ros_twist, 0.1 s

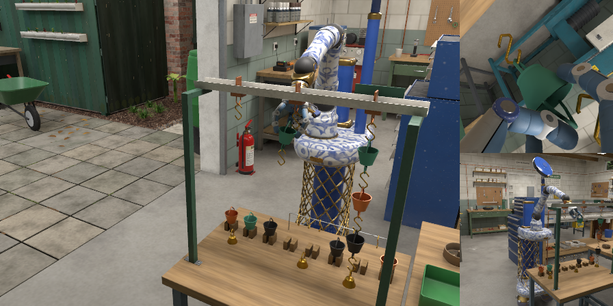R 705 79 527, 70 7 -71, 65 35 67, 48, tips 0 28 102, 32 14 149, -30 13 149. Base. Camera 1788 507 910, -80 -47 -37, -51 86 0

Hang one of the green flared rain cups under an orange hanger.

twist: {linear: {x: 0.013, y: 0.035, z: 0.003}, angular: {x: 0.05, y: 0.01, z: 0.00}}
gripper: {position: 0.033}
thumb: {thumb_x: 0.000, thumb_y: 0.000, thumb_z: 0.000}
index: {index_x: 0.000, index_y: 0.000, index_z: 0.000}
middle: {middle_x: 0.000, middle_y: 0.000, middle_z: 0.000}
cmd_vel: {linear: {x: 0.000, y: 0.000}, angular: {z: 0.00}}
